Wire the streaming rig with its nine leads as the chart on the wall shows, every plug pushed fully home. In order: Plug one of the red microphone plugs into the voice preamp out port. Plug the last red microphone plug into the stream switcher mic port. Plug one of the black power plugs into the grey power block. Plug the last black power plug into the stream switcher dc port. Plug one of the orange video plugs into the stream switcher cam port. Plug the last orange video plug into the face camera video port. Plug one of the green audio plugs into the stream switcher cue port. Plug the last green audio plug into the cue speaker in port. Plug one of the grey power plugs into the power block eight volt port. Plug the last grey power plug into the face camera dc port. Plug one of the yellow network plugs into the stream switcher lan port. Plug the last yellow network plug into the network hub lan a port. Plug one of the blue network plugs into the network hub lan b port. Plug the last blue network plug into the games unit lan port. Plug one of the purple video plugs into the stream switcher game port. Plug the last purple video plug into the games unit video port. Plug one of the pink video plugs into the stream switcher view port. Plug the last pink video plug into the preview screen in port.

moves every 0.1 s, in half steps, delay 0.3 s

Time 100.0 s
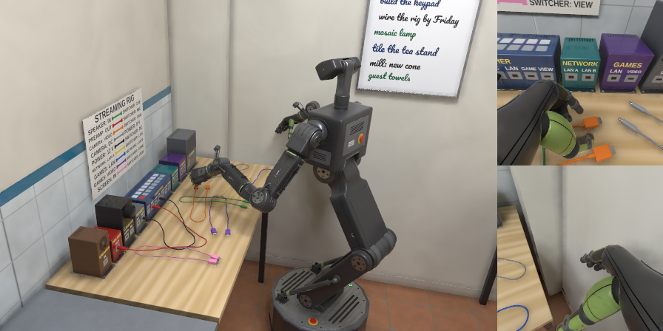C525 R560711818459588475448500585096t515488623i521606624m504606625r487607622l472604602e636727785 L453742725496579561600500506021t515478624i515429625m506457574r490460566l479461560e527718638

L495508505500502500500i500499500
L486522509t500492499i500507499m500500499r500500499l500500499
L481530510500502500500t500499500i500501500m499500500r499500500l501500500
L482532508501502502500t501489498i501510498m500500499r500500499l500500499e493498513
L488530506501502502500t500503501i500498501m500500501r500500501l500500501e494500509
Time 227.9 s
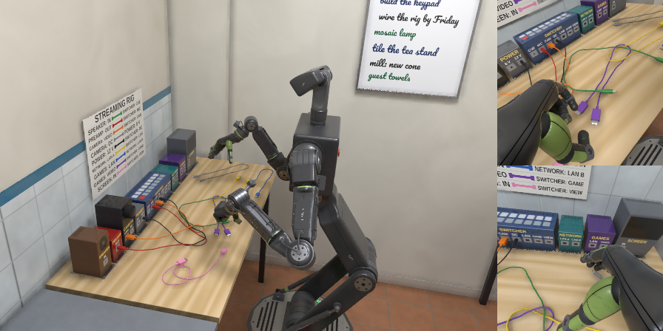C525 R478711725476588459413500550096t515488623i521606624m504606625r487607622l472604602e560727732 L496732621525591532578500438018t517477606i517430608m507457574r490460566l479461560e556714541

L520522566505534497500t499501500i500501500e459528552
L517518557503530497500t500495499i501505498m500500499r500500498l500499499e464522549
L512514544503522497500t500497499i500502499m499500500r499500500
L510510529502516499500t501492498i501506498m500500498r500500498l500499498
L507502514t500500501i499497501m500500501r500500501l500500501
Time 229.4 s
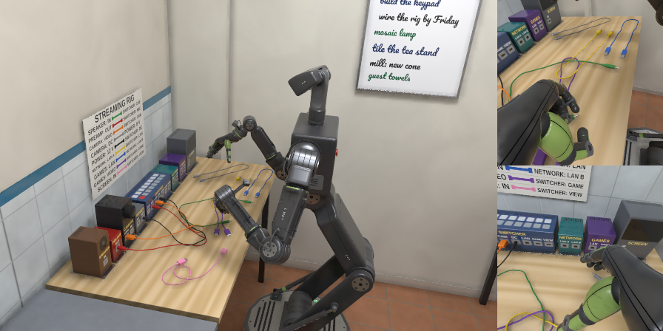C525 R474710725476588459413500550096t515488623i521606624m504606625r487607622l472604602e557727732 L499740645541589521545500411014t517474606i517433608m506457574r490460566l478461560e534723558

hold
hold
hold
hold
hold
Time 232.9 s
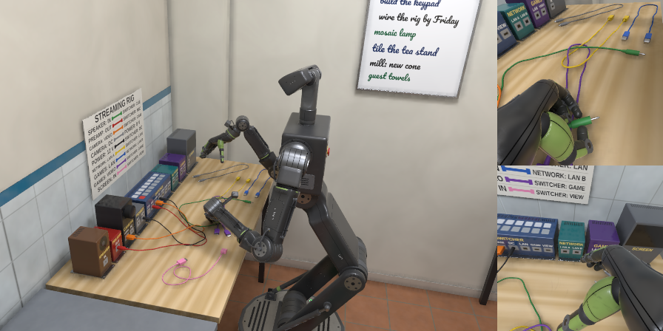C525 R468711726476588459413500550096t515488623i521606624m504606625r487607622l472604602e550727733 L489758652541588522546500411006t518471606i518443608m507457575r490460566l478461559e529727565

Lt502482492i504516490m500500497r500500497l501500497
Lt502483491i503516490m500500497r500500497
Lt502483491i503517490m500500497r500500497l501500498
Lm500500497r500500497l500500498
Lt502483490i504518489m500500497r500500497l500500498
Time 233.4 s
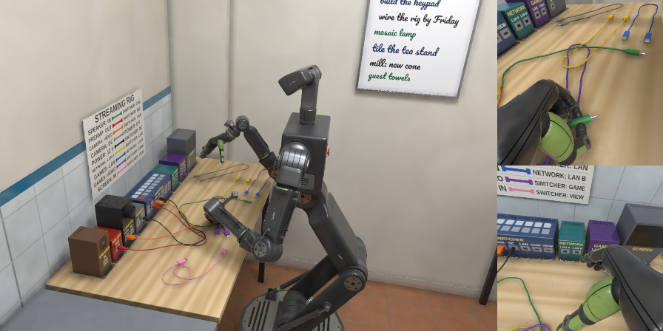C525 R467711726476588459413500550096t515488623i521606624m504606625r487607622l472604602e550727733 L489758652542588522546500411000t518466606i519446607m507457571r490460563l479461557e529727565

hold
L504494499t502482489i504518488m500500497r500499497l500499498
L503484497
L502474499
L502466499m500499498r500499499l500499498
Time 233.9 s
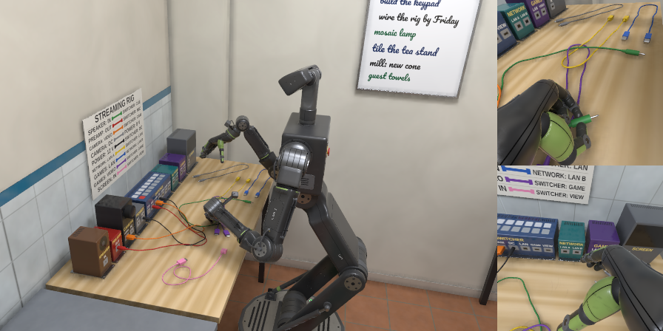C525 R468711726476588459413500550096t515488623i521606624m504606625r487607622l472604602e550727733 L489758652541588522547500411000t518466606i519446608m507457567r490460559l479460554e529727565

L502466499
L500470498
L500478500m500499499r499499499
hold
hold
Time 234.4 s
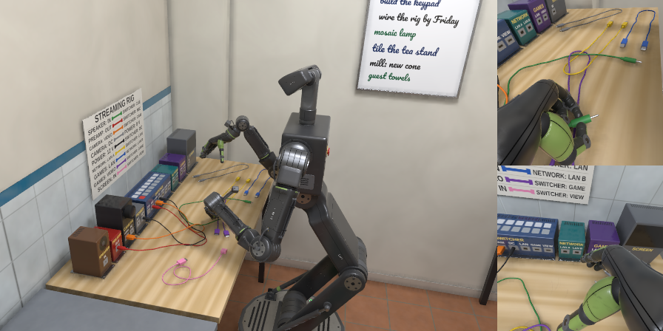C525 R468711726476588459413500550096t515488623i521606624m504606625r487607622l472604602e550727733 L490751652542588522547500411000t518466606i519446608m507456563r490458557l478459551e528726564

hold
L502482499
L499464496500496500500
L486462480500486502500e502496490
L473470465500476502500
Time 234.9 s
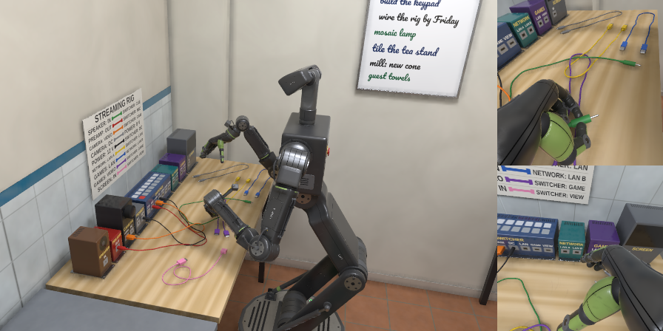C525 R468711726476588459413500550096t515488623i521606624m504606625r487607622l472604602e550727733 L490749652542588522546500411000t518466606i519446608m507455563r490458556l478459551e527726564

L465482455500468500500
L462488450500464500500
L460490450500462500500
L458490449500462502500
L460492450500462502500
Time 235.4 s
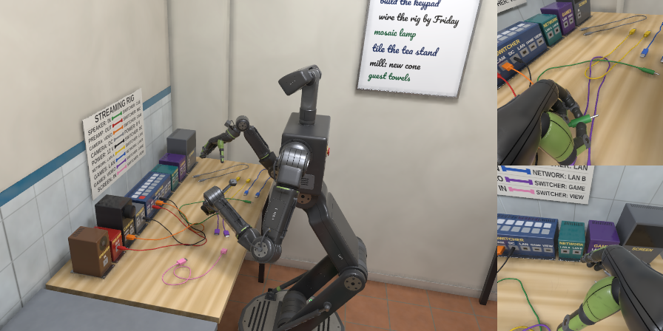C525 R468711726476588459413500550096t515488623i521606624m504606625r487607622l472604602e550727733 L483742645536588529563500422000t518466606i519446608m507455563r490458556l478459551e528724560

L460492450498462500500
L460492450498464500500
L460490452498464501500
L460490452498462501500e518506502
L460490450500462500500
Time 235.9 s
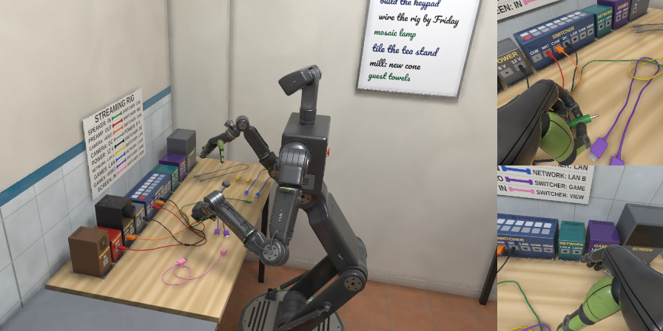C525 R468711726476588459413500550096t515488623i521606624m504606625r487607622l472604602e550727733 L471740631524589539586500449000t518466606i519446608m507455563r490458556l478459551e535722554

L462492450500462500500
L462490452498462501500
L462490452498462501500
L460492452498464500500
L460494452498464500500
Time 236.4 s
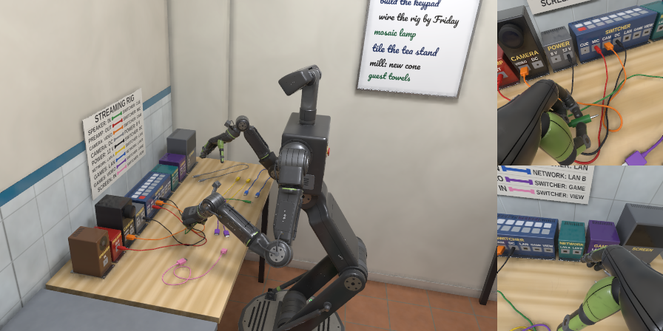C525 R467711726476588459413500550096t515488623i521606624m504606625r487607622l472604602e550727733 L459738618509589545598500481000t518466606i519446608m507455563r490458556l478459551e539723554

L460494452498462500500
L460496450498462500500
L460500452498462500500
L460502452498462501500
L460502452498462501500
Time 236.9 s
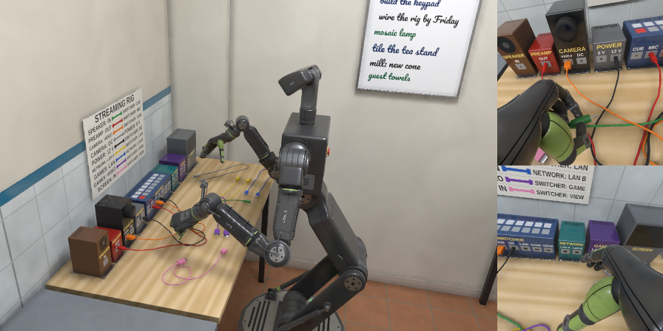C525 R467711726476588459413500550096t515488623i521606624m504606625r487607622l472604602e550727733 L448736605493590544599499516000t518466606i519446608m507455563r490458556l478459551e538725557

L462504452498462500500
L462504452498462500500
L460504452498462500500
L460504452498462500500
L459504454500462500500
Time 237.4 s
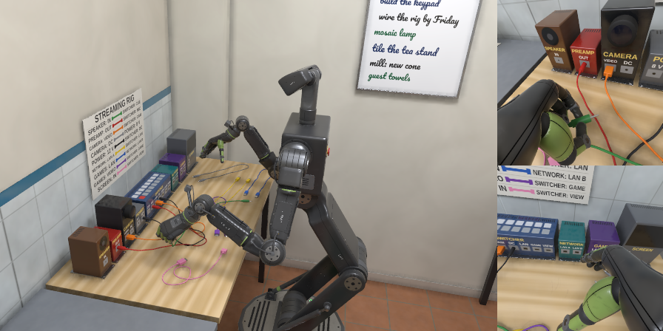C525 R467711726476588459413500550096t515488623i521606624m504606625r487607622l472604602e550727733 L436737592479590538587499549000t518466606i519446608m507455563r490458556l478459551e534727563

L459504454500462500500
L462502452498462500500
L462502452498462500500
L459504454498464500500
L459504454499464498500
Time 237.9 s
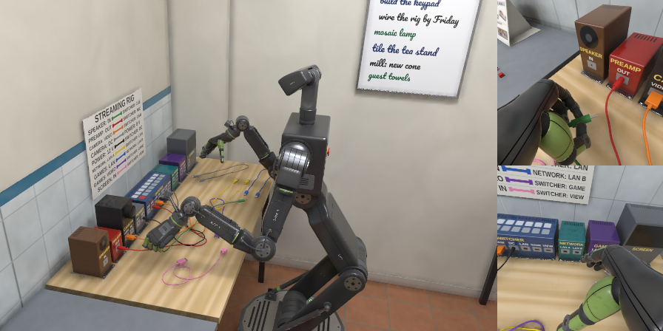C525 R467711726476588459413500550096t515488623i521606624m504606625r487607622l472604602e550727733 L424739579468590528565499576000t518466606i519446608m507455563r490458556l478459551e526728570

L459504454499462498500
L457506455498462500500
L453514464498468500500
L452522477500476500500
L461526491500488500500
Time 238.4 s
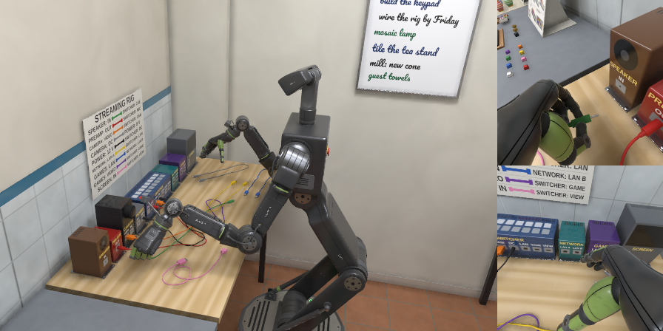C525 R467711726476588459413500550096t515488623i521606624m504606625r487607622l472604602e550727733 L412741565462591515535499594000t518466606i519446608m507455563r490458556l478459551e513724576

L471522501
L487512503
L498502501
R502498500
hold
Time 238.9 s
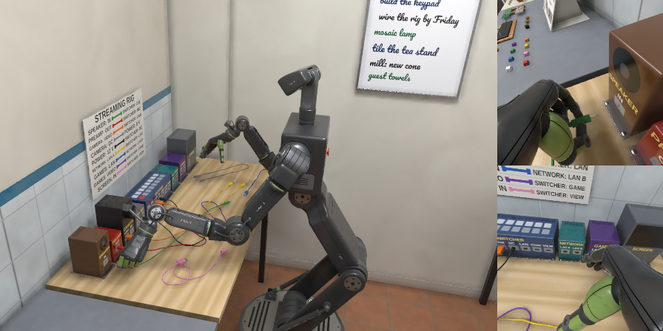C525 R467711726476588459413500550096t515488623i521606624m504606625r487607622l472604602e550727733 L402747561461591509521499598000t518466606i519446608m507455563r490458556l478459551e502718581

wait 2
Rm500499500
Ri498500500m500485500r500492501l500498501
Ri496500500m500453485r500462496l502480507
Ri495500500m501445465r502437471l505449498
Rm502459453r502447450l507438471
Ri498500500m502483465r502474452l505459452
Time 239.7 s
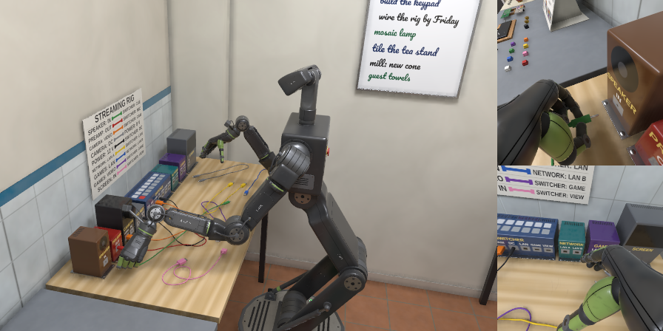C525 R467711726476588459413500550096t515488623i521606624m504602625r488605622l472604603e550727733 L401747561460591509522499598000t518466606i519446608m507455563r490458556l478459551e502718581

Rm501495483r501496473l502486464
Rl500500483
hold
R502504492500498500500t500511501i500489501m500500499r500500499l501501496
R499516479502496499500r500500499
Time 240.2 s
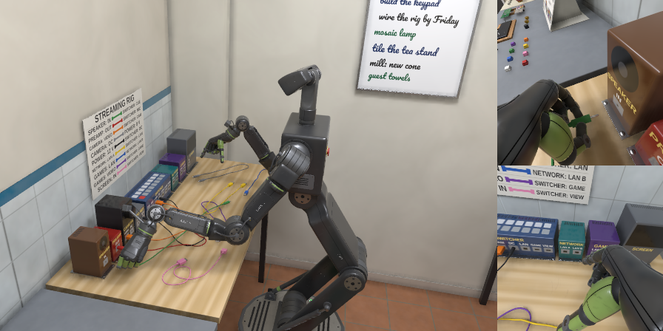C525 R467711726476588459413500550072t515488623i516605624m506544576r490540569l478538565e550727733 L401747561460591509522499598000t518466606i519446608m507455563r490458556l478459551e502718581

R496532462504492499500t500513500i500487500
R494546445504488499500t500510496i500487489
R493556433505484497500t500512490i500486484
R492560430507484497500t501512484i501489485
R490562430507484497500t501510486i501490492
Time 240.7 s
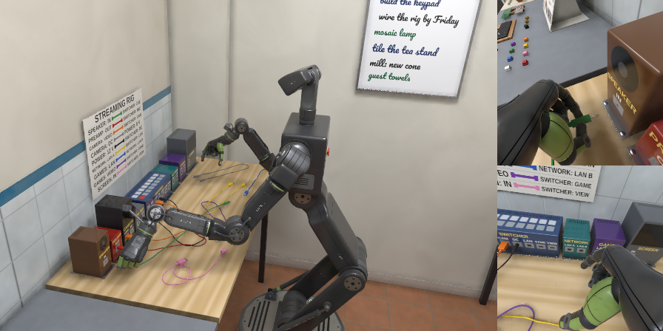C525 R467714722478589459412500547054t515499624i516593625m506544574r490540566l479539559e551728731 L401747561460591509522499598000t518466606i519446608m507455563r490458556l478459551e502718581

R490560428506484499500t501511492i501490498
R491560432506486499500t500510497i501488499e511504496
R491560440506486499500t501512499i501495500e507500506
R490560455506488499500i501495500e503502497
R488558462504490499500i501496500
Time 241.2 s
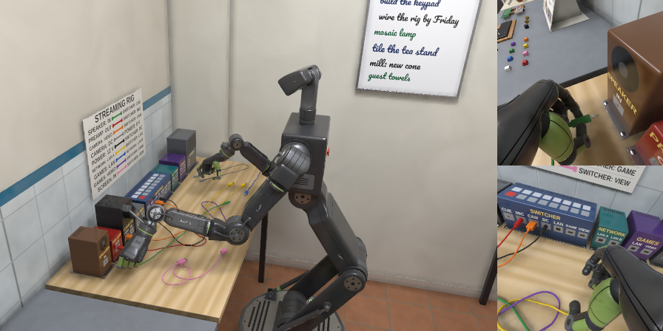C525 R464731703487592462406500534026t517518607i517572608m506544574r490540566l479539559e555731723 L401747561460591509522499598000t518466606i519446608m507455563r490458556l478459551e502718581

R488550471504490499500t500501500i500499500
R490540479502492500500t500501498i501492497m500500499r500500499l500500499e498498500
R494526488502496500500t500501500i500499500m500500501r500500499l500500501e498496510
Rt500506498i501492497m500500499l500500499
R502500500t502516493i503487493m500500497r500500497l500500498
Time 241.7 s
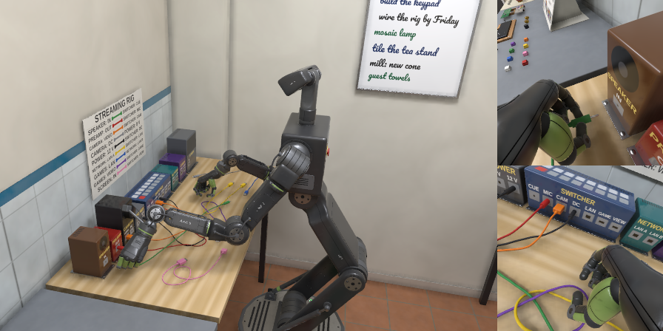C525 R461747691492594466403500523009t517530606i518564608m506544574r490540566l479539559e556732722 L401747561460591509522499598000t518466606i519446608m507455563r490458556l478459551e502718581

Rt500500501i499503501m500500501r500500501l500500501
Ri498508504m500500502l500500501
Rm500500502r500500502
R501498502i498503501
R501498504
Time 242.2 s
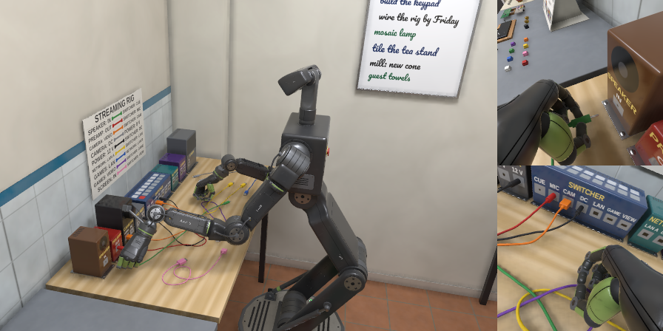C525 R460751689493594467402500521000t518540603i522553603m506544572r490540564l479539558e556732723 L401747561460591509522499598000t518466606i519446608m507455563r490458556l478459551e502718581

hold
hold
R503498503
hold
R501500502
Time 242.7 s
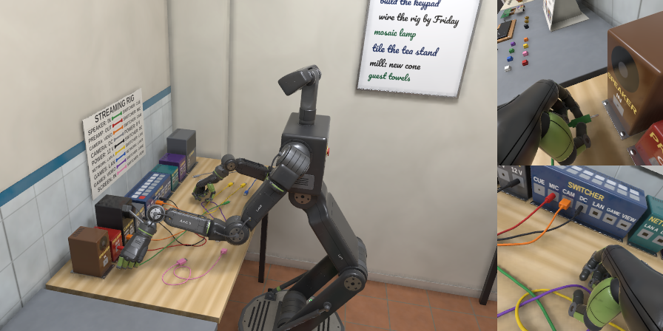C525 R460751689493594467402500521007t517532607i518563608m506544574r490540566l478539559e556732723 L401747561460591509522499598000t518466606i519446608m507455563r490458556l478459551e502718581

R496508501
R491518502
R491522502
R495524503
R500520502
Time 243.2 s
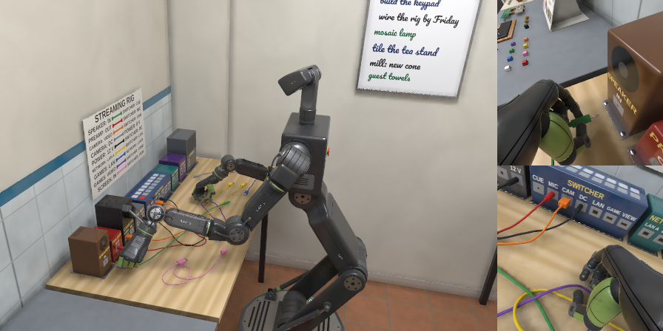C525 R459752690493594467402500521007t517532607i518563608m506544574r490540566l478539559e556732723 L401747561460591509522499598000t518466606i519446608m507455563r490458556l478459551e502718581

R502516500
R502510500
hold
hold
Rt500505500i500496500
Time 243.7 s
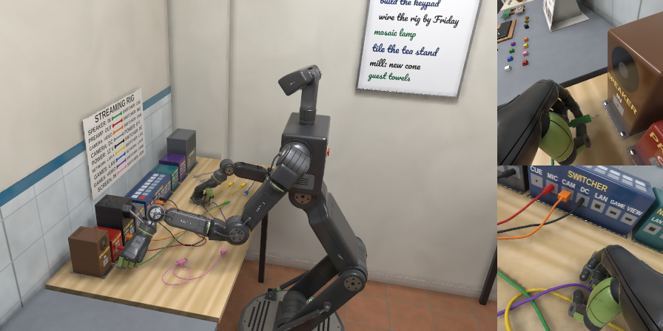C525 R458757690492594467402499521006t518532606i518562607m506543574r490540566l478539559e557732722 L402747561460591509522499598000t518466606i519446608m507455563r490458556l478459551e502718581

hold
Ri500496500
Ri500496501
Ri500496501
Ri500496501
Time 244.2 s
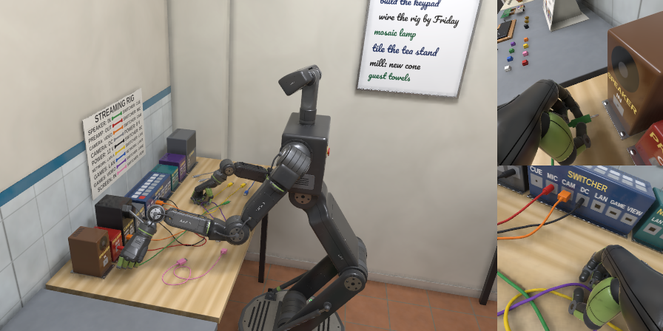C525 R457757690492594467402499521002t518535606i518559607m506543574r490540566l478539559e556732722 L401747561460591509522499598000t518466606i519446608m507455563r490458556l478459551e502718581

Rt499497500i500496500
Ri500496500
Ri500496500
Ri500496501
hold
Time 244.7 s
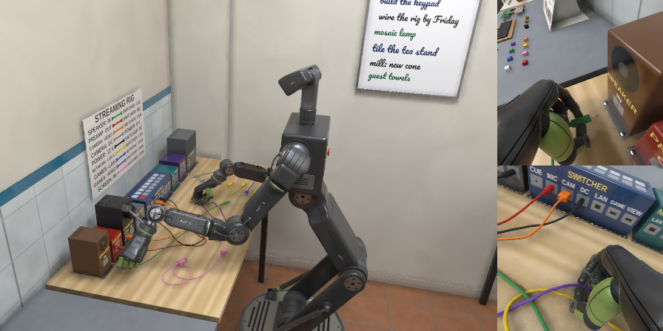C525 R457757690492594467402499521000t518535606i519554607m506543574r490540566l478539559e556732722 L401747561460591509522499598000t518466606i519446608m507455563r490458556l478459551e502718581

Ri500497500
Ri500500501
Rt500503499i501497498m500500499r500500499l500500499
Rt500507497i501494496m500500497r500500497l501500497
R506506499t500509496i501492495
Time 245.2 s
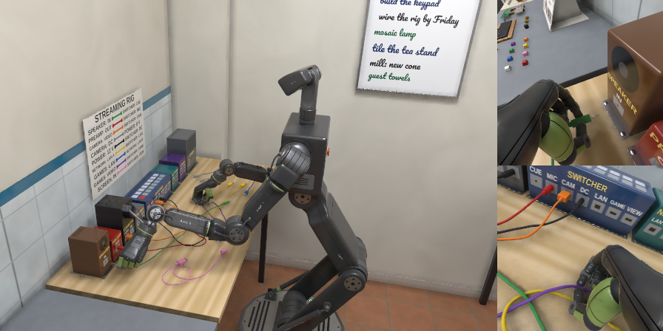C525 R457757690492594467402499521000t518534605i519550607m506543574r490540566l478539559e556732722 L401747561460591509522499598000t518466606i519446608m507455563r490458556l478459551e502718581

Rt500508497m500500497r500500497l501501497
Rt500508497m500500497r500500497l501501498
Ri500492496m500500497l500500498
Rt500508497m500500497r500500497l500500498
Rm500500497l500500498
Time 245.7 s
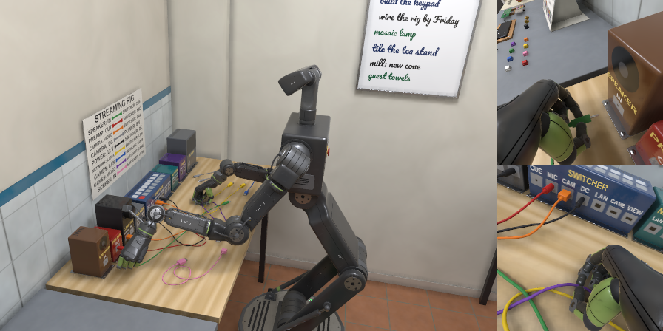C525 R457757690492594467402499521000t519536605i521550606m506543571r490540562l479540556e557732722 L402747561460591509522499598000t518466606i519446608m507455563r490458556l478459551e502718581

Rt500509497i501492495m500500497r500501497l500501498
Rm500500497l500501498
Rm500500497r500501498
Rm500501498l500501499
Rr499501499l500501499
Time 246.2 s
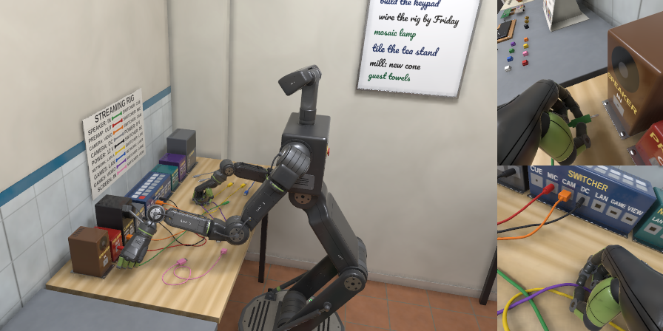C525 R457757690492594467402499521000t518536605i520549607m506544566r490540558l479540553e556732722 L401747561460591509522499598000t518466606i519446608m507455563r490458556l478459551e502718581

Rm500501499
Rr500501499
Rr500501499
R506498499498498500500
R507486497498496500500r500501499
R510474494500494500500
R510466492500494500500t500506497i501493496 Lt502482490i504519487r500499500
R513466489500492500500t500504499i501495498
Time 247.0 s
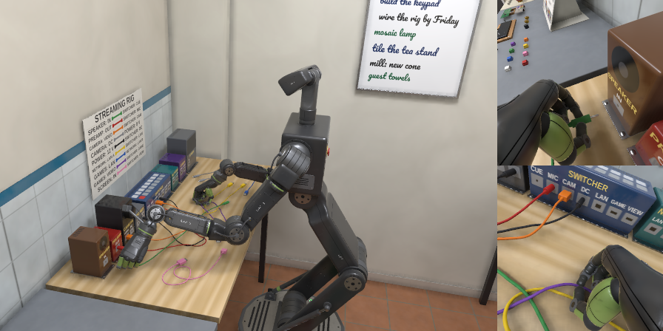C525 R458757690493594466402500521000t518536605i519550607m506545563r490542556l478542551e557732723 L401747561460591509522499598000t518466606i519446608m507455563r490458556l478459551e502718581

R515464487500490500500
R520464486500488500500m500500501r500500501
R522464485498488500500
R521466482498488500500t500505498
R518468484500488500500
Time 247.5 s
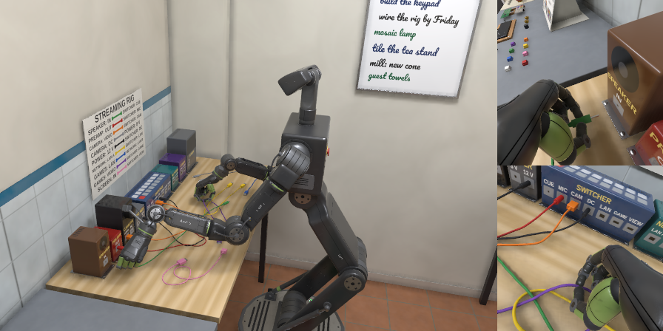C525 R460749687495594466401500514000t518536606i520550608m506545563r490543556l478542551e555731724 L401747561460591509522499598000t518466606i519446608m507455563r490457556l478459551e502718581

R515478489500492500500
R509490496500496500500
hold
hold
hold
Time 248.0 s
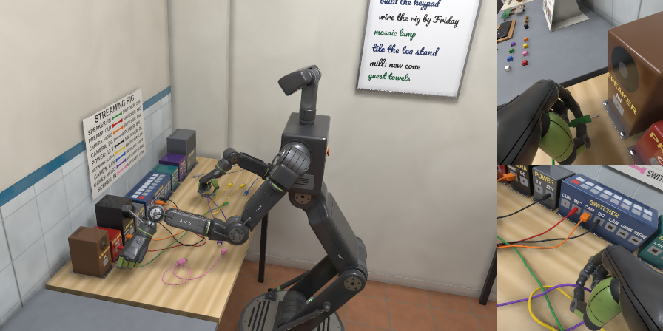C525 R465742683498594465400500504000t518536606i520550608m506545564r490543556l478542551e554730726 L401747561460591509522499598000t518466606i519446608m507455563r490457556l478459551e502718581

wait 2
R502496500
R502486500
R504474501
R504468499
R504468499
R504466499
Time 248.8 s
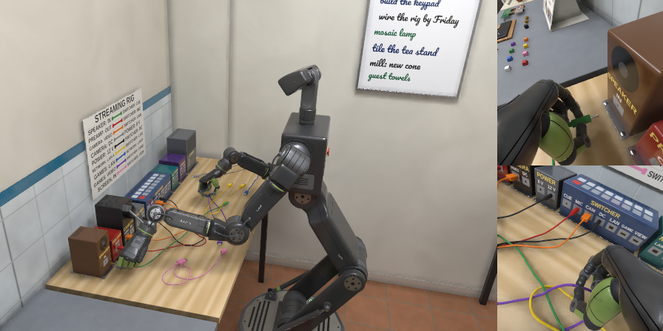C525 R465741683499594465400500504000t518536606i520550608m506545564r490543556l478542551e553730726 L401747561460591509522499598000t518466606i519446608m507455563r490457556l478459551e502718581

R504466499
R504470499
R504474499
R504484501
hold
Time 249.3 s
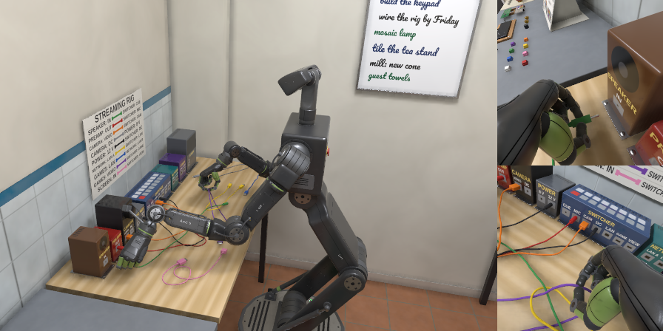C525 R466732682499594465400500504000t518536606i520550608m506545564r490543557l478542551e549729726 L401747561460591509522499598000t518466606i519446608m507455563r490457556l478459551e502718581

hold
hold
hold
hold
L505492495500494502500
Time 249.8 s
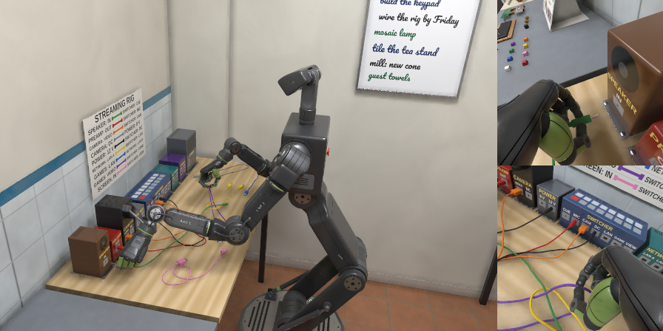C525 R466729682499594465400500504000t518536606i520550608m506545564r490543557l478542551e548728726 L401747561460591509522499598000t518466606i519446608m507455563r490457556l478459551e502718581

L509488488499486504500
L515484479499478504500
L518482473499474504500
L520478468499470504500e493494496
L520478466501466504500
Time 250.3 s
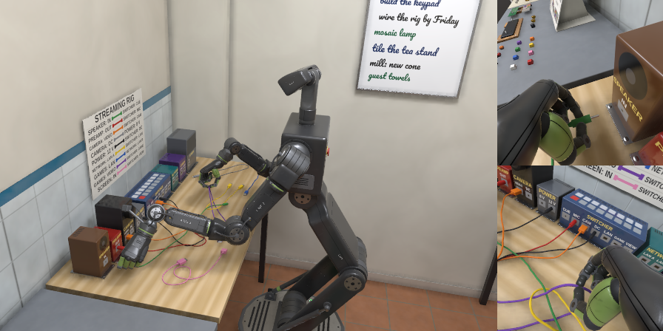C525 R466729682499594465400500504000t518536606i520550608m506545564r490543557l478542551e548728726 L402746559458591506515500599000t518466606i519446608m507455563r490457556l478459551e502718581

L519478461499466506500
L519480463499470504500
L517482461500474502500
L516482458500478502500
L514484458500482502500
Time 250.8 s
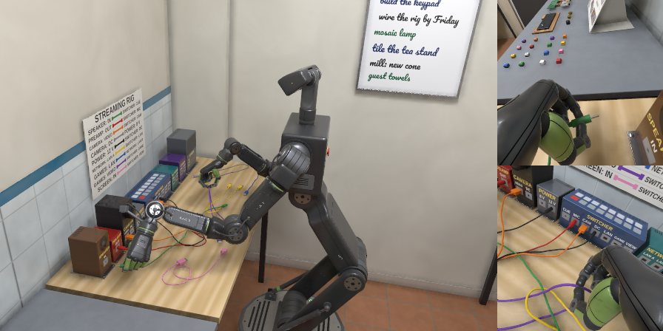C525 R466729682499594465400500504000t518536606i520550608m506545564r490543557l478542551e548728726 L407741549454589493486500599000t518466606i519446608m507455563r490457556l478459551e501717581

L514484458498482500500
L512486458498484500500
L512486458500486500500
L512486458500486500500
L512486458500486500500
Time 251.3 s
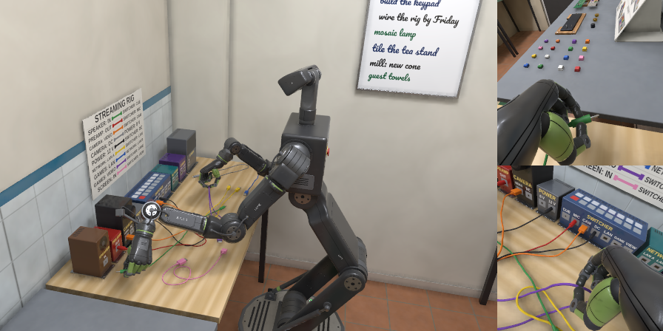C525 R466729682499594465400500504000t518536606i520550608m506545564r490543557l478542551e548728726 L410737537456588484468500595000t518466606i519446608m507455563r490457556l478459551e498715579

L512486458500486500500
L511486460500486500500
L511486463500488500500
L509488469500490500500
L506492483
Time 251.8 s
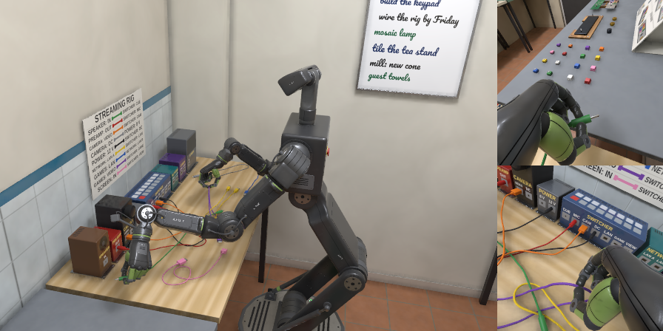C525 R466729682499594465400500504000t518536606i520550608m506545564r490543557l478542551e548728726 L413735525458588479456500590000t518466606i519446608m507455563r490457556l478459551e496711575

hold
L502496500
hold
hold
hold
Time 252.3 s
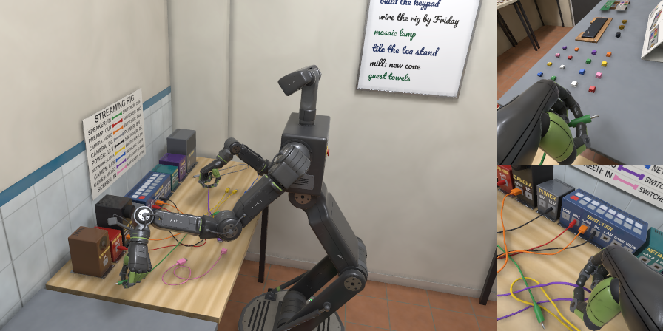C525 R466729682499594465400500504000t518536606i520550608m506545564r490543557l478542551e548728726 L414733520459588477450500587000t518466606i519446608m507455563r490457556l478459551e494708573

hold
hold
hold
R504488493
R504478482 L504496499500498502500
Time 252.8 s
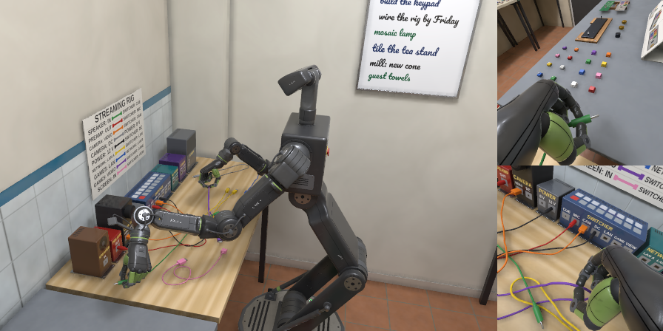C525 R466729682499594465400500504000t518536606i520550608m506545564r490543557l478542551e548728726 L414733520459588477450500587000t518466606i519446608m507455563r490457556l478459551e494708573

R503472478502500500500 L505494489
R505474479e471488500 L503492476
R505474479e473484510 L503490468498498501500
R504478484e475486509 L505490468
R504486493e485492503 L506490466500498502500
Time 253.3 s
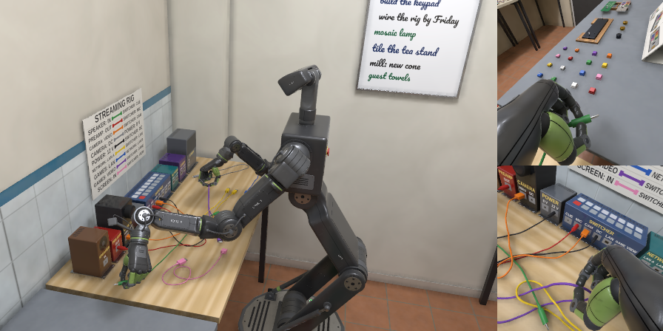C525 R467725678499594466400500504000t518536606i520550608m506545564r490543557l478542551e545728724 L414733518459588476450500586000t518466606i519446608m507455563r490457556l478459551e494708573

R504494499 L506490466500496502500
L506490466
L506490466498498501500
L505490468500498502500
L505490468500498502500
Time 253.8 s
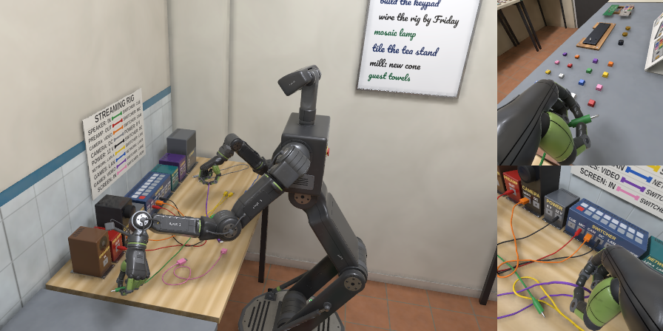C525 R467722675499594466400500504000t518536606i520550608m506545564r490543557l478542551e540725725 L415731508458587474447500585000t518466606i519446608m507455563r490457556l478459551e493705568

L505490468498498501500
L504492474498498501500
L504492484
hold
hold
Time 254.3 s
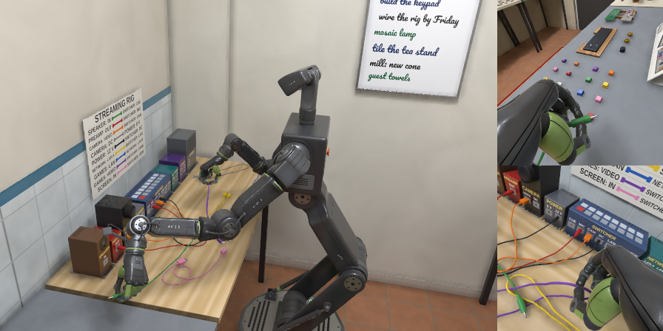C525 R467722675499594466400500504000t518536606i520550608m506545564r490543557l478542551e540725726 L416730499458586473446501584000t518466606i519446608m507455563r490457556l478459551e493702564

hold
R502498500
hold
L503496503
hold
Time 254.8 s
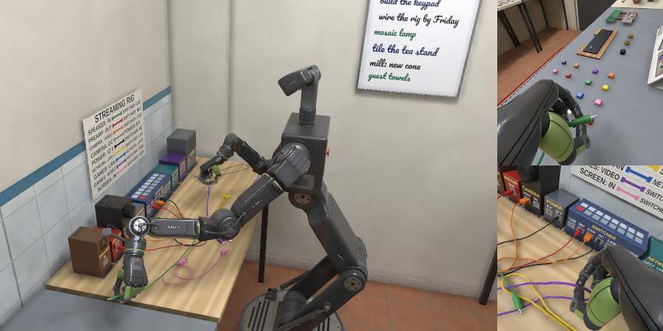C525 R467722675499594466400500504000t518536606i520550608m506545564r490543557l478542551e540725726 L416729498458586472446501584000t518466606i519446608m507455563r490457556l478459551e492701563

L503496503
L503496503
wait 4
R502492490e487490505
R503486478e475484509
R504482472e471484501
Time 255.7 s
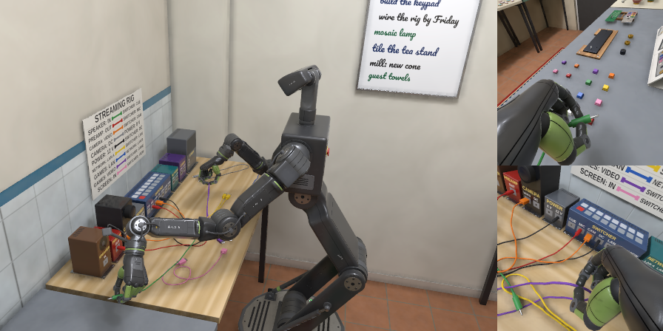C525 R467722675499594466400500504000t518536606i520550608m506545564r490543557l478542551e540725725 L416729498458586472446501584000t518466606i519446608m507455563r490457556l478459551e493701563

R505482470e470484497
R503480468e467480501
R503482468e466476504
R503484470e466474504
R503486470500502500500e466474504
